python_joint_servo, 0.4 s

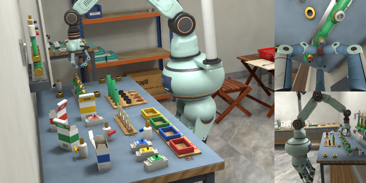R joints 5 33 91 1 51 -6, 541 -42 151, 0 0 -100, 100 2 0, 18, tips 0 -17 133, 14 8 133, -16 9 133. Torso joints 319. Base. Camera 714 1767 574, -24 -92 -30, -96 27 -8
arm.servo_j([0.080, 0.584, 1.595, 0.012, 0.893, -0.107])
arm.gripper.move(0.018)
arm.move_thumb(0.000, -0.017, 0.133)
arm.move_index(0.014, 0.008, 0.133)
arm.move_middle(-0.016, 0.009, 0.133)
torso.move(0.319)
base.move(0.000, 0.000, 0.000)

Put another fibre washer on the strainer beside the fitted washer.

arm.servo_j([0.087, 0.625, 1.568, 0.009, 0.871, -0.112])
arm.gripper.move(0.003)
arm.move_thumb(0.000, -0.014, 0.131)
arm.move_index(0.009, 0.005, 0.130)
arm.move_middle(-0.011, 0.006, 0.130)
